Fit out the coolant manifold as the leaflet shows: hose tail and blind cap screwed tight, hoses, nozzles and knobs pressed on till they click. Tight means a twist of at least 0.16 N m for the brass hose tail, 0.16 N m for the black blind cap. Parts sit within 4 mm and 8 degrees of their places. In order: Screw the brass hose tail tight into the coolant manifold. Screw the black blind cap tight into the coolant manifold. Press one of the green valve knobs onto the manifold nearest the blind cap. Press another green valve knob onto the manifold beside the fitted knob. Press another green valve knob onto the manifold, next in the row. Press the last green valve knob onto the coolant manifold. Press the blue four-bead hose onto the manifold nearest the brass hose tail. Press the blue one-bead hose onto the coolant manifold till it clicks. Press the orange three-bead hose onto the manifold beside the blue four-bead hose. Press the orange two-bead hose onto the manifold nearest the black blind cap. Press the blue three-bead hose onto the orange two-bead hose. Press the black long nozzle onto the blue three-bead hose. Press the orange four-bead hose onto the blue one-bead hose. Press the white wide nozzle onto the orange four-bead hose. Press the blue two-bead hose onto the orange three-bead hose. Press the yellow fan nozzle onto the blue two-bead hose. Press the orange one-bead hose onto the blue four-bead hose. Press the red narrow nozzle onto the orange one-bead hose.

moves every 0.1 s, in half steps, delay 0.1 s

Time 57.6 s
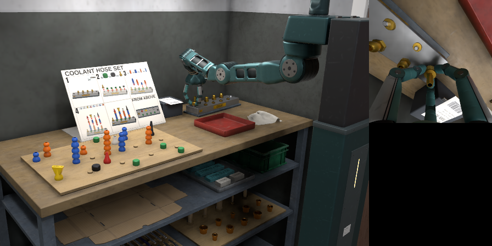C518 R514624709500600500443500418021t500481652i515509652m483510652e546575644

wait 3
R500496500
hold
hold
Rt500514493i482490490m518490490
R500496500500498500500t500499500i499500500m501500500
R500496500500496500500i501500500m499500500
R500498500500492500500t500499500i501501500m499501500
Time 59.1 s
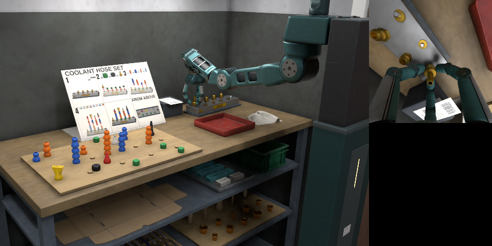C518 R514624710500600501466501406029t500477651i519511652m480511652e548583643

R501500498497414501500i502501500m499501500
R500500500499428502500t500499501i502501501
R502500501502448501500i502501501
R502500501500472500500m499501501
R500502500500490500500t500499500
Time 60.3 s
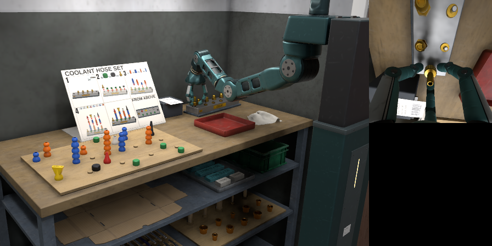C518 R514624709500600501536500407035t500474652i522513652m477513653e555593643

R500500500
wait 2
R500502500t500505500i496498500m505497500
R500502500500504500500
Ri496497500m505497500
R500500500500506500500t500505500i495497500m505497500
Rt500499500m505497500
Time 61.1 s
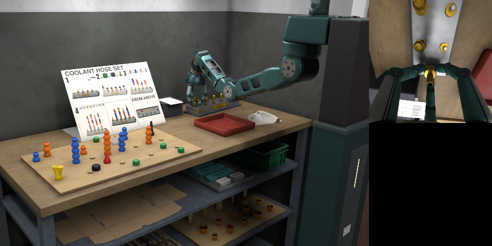C518 R514624709500600501534500406026t500478653i518511653m482511653e554593643

R500500500500508500500t500505498i493496497m508496496
R500500500500518500500t500516492i480489488m521488487
R499500502500534500500t500526485i470483477m531482476
R501498503500556500500t500528483i468481474m533481473
R501498503500576500500t500527484i469482475m533481474
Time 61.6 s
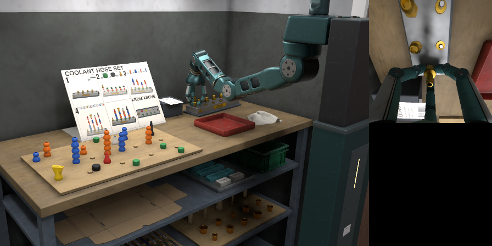C518 R514625709500600500515500401021t500480651i516509652m484509652e553592642

R500498500500586500500i469482476
R500496500501584498500t500526486
R502496501501570498500
R502496501501550498500
R502496501500528500500
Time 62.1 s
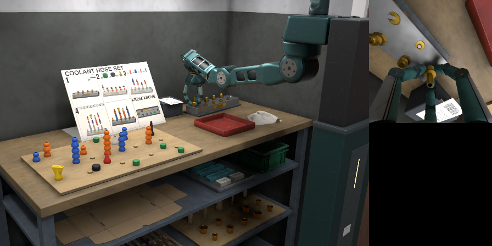C518 R514625709500600500450500414020t500481651i516509652m484509652e547579643

hold
hold
hold
R502496501500498500500t500514494i483490490m518489490
R502496501500496500500t500501500i499500500m501500500
R502498501500494500500t500499500i501500500m499500500
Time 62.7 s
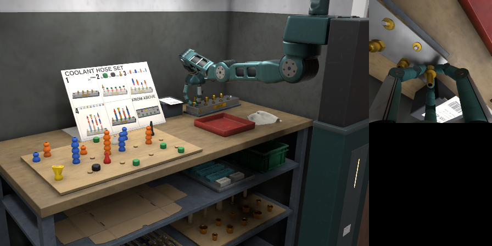C518 R514625709500600500443500418021t500480652i516509652m484509652e545573644

R502498501500492500500t500499500i501500500m499501500
R502500501500480500500t500498499i501500499m499500499
R500500500500464500500t500497499i501501499m499501499
R501502498500442500500i502501499m498501499
R501500498499424502500t500499500
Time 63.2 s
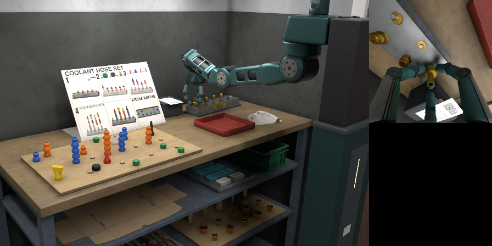C518 R514624710501600500461500408028t500477651i519511652m481511652e547579644

R501500498499412502500i502501500m497501500
R500500500500414500500t500499501i502501500
R502502501500428500500i502501501
R500500500500448500500t500498501
R500500500502472501500
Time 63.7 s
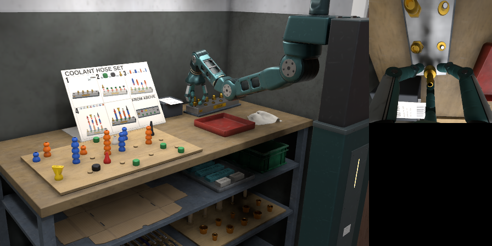C518 R514624710501600500529500404033t500475652i522512652m478513652e553592643

R500500500
R500500500499498502500
hold
hold
R501502498500502500500t500502500i497499500m502499500
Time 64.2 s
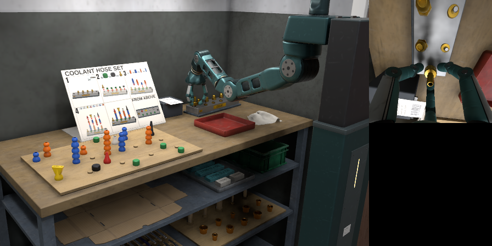C518 R514624710500600500537500407034t500474652i522513653m478513652e555593643

R501502498500504500500t500505500i496497500m504498500
R501500498500506500500
R500498500500506500500t500505500i495497500m504498500
R500498500500506500500t500501500i495497500m504498500
R500500500500506500500t500499500m504498500
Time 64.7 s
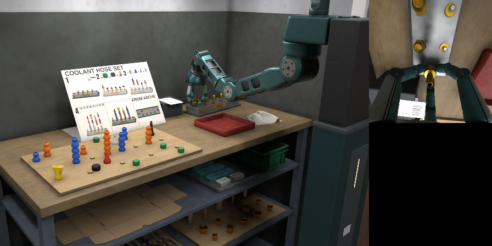C518 R514624710500600500533500406025t500479653i518510653m481511652e555593643

R500500500500518500500t500506498i493496497m507496497
R500500500500534500500t500518492i481489488m519489488
R500502500498558499500t500527485i470482476m530482477
R500500500499576497500t500528483i467481473m533481474
R498498499501586498500t500527484i468482475
